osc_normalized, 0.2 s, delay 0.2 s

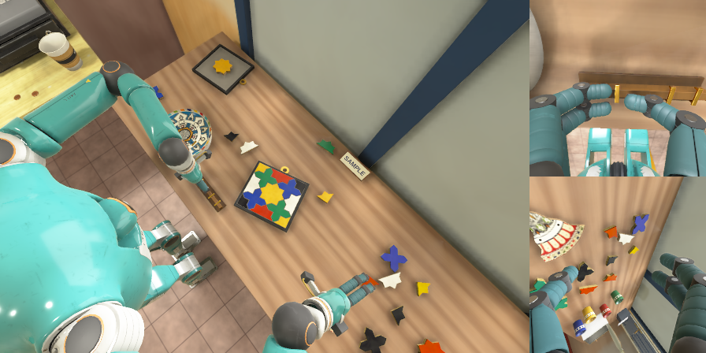R 477 -517 996, 54 -36 -76, 83 10 55, 96, tips 0 -59 145, 12 58 146, -12 51 146. L 372 21 851, 0 -1 -100, -1 -100 1, 13, tips 0 16 130, 12 -15 130, -12 -14 130. Base. Camera 389 -332 1636, 19 26 -94, 76 -65 -3

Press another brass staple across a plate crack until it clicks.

[0.000, 0.000, 0.000, 0.000, 0.000, 0.000, -0.52, 0.000, 0.000, 0.000, 0.000, 0.000, 0.000, 0.000, 0.000, 0.000, -0.005, 0.003, -0.012, 0.001, 0.001, 0.019, 0.79, 0.000, 0.000, 0.000, 0.000, 0.000, 0.000, 0.000, 0.000, 0.000, 0.000, 0.000, 0.000]
